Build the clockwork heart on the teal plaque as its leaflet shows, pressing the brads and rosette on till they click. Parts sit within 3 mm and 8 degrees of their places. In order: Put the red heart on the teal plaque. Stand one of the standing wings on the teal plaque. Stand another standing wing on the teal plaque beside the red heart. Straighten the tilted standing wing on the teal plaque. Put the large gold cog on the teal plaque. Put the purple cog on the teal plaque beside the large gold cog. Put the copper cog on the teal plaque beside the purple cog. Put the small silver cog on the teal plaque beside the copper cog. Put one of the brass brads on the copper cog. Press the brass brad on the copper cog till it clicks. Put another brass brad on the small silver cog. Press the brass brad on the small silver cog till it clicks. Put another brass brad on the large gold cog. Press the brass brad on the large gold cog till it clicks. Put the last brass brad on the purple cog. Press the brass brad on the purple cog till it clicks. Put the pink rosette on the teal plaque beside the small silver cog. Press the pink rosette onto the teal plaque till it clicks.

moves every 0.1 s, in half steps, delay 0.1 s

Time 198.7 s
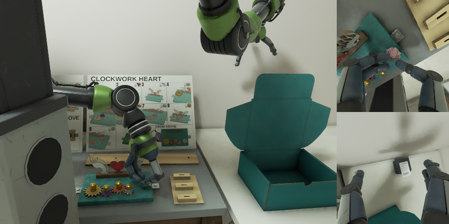C520 R588528505535581548593463494126t500425646i512574647m488574647e534504414 L484605399500600500579500438008t500513629i512488630m488488630e388529394

L496510499t500495500i500505500m500505500
L496516499t500495500i500505500m500505500
L496520499t500499500i500500501m500500501
L494524500t500494496i500504498m500504497
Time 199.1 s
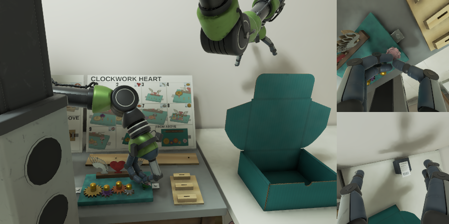C520 R588528505535581548593463494126t500425646i512574647m488574647e534504414 L484606399500600500579500438000t500507629i512493630m488493630e388529394

L494528500t500488492i500509495m500509494
L494530500t500485489i500513494m500513492
L492530500i500511496
L492528500t500490495i500509498m500509495
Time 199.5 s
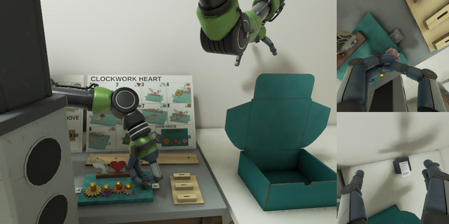C520 R588528505535581548593463494126t500425646i512574647m488574647e534504414 L484607399501600500579499438000t500501623i512496625m488497628e388529394

L490528499
Lt500491496
hold
hold
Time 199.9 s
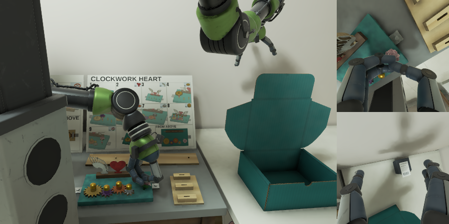C520 R588528505535581548593463494126t500425646i512574647m488574647e534504414 L485607399501600500579499438000t500501623i512497624m488498627e388529394

L488524499
L488522497
hold
hold
L490520499
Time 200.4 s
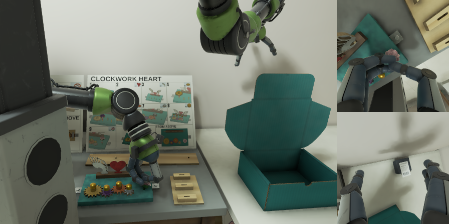C520 R588528505535581548593463494126t500425646i512574647m488574647e534504414 L485607399501600500579499438000t500501623i512497624m488498627e388529394

hold
hold
hold
L490522498
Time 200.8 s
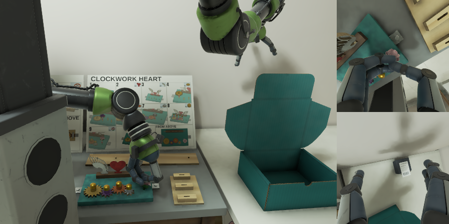C520 R588528505535581548593463494126t500425646i512574647m488574647e534504414 L485607399501600500579499438000t500501623i512497625m488498627e388529394

L488526497
hold
hold
L490528499
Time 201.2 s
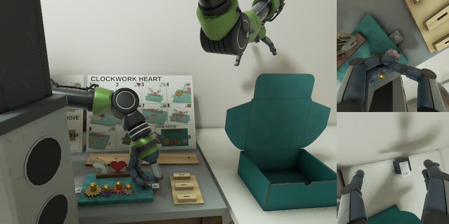C520 R588528505535581548593463494126t500425646i512574647m488574647e534504414 L485607399501600500579499438000t500501623i512497625m488498627e388529394

hold
hold
hold
hold
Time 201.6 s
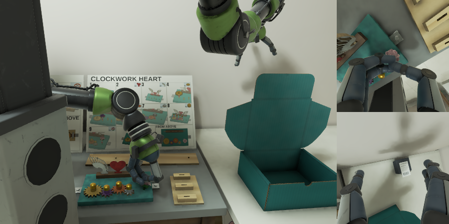C520 R588528505535581548593463494126t500425646i512574647m488574647e534504414 L485607399501600500579499438000t500501623i512497625m488498627e389529394

L494508499500500502500
L488514497
L488512497
L488506497t500491495
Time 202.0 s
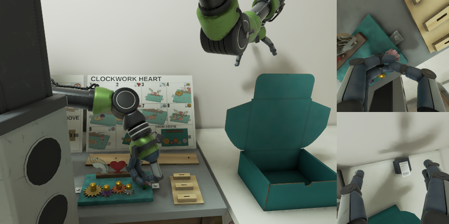C520 R588528505535581548593463494126t500425646i512574647m488574647e534504414 L485607399501600500579499438000t500501623i512497625m488498628e388529394

L490500498
L492492498
L494484499t500490494i500508497
L496476499500500502500t500491494
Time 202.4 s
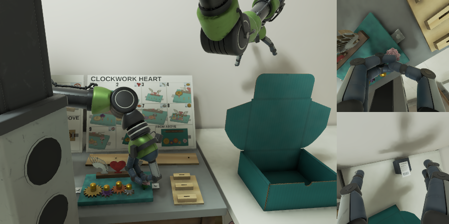C520 R588528506535581548593463494126t500425646i512574647m488574647e534504414 L484606399500600500579500438000t500500624i512498627m488498628e387529394

L498472500t500499498i500501499m500501498
L498474500t500514503i500487502m500488501
L498480500t500525505i500481503m500476502
Li500477503
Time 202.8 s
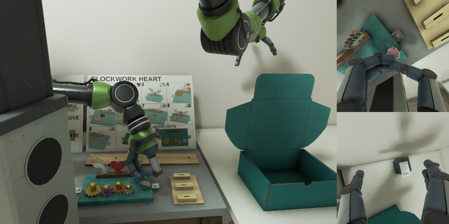C520 R588528505535581548593463494126t500425646i512574647m488574647e534504414 L484602399500600500579500438004t500510627i512489629m488489629e387529394

Lt500519503i500483502m500483502
Lm500492500
Lt500505500m500496500
L499500498
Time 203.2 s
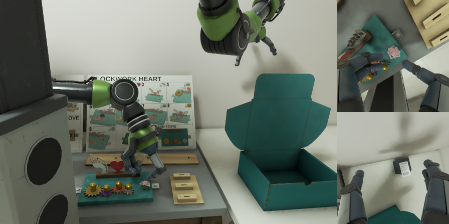C520 R588528505535581548593463494126t500425646i512574647m488574647e534504414 L484601399499600500579500438038t500528630i512473631m488473631e387529394

hold
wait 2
L499498496502512499500
L501498490506526500500
L503498486510546502500
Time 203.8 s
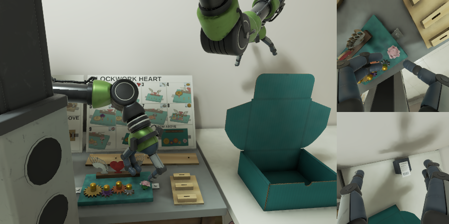C520 R588528505535581548593463494126t500425646i512574647m488574647e534504414 L484601399500600501577501436040t500529630i512472631m488472631e387529394

L504498483514562503500t500502500i500498500m500498500
L506496483514572503500
L506496483514578503500
L508494486512580501500
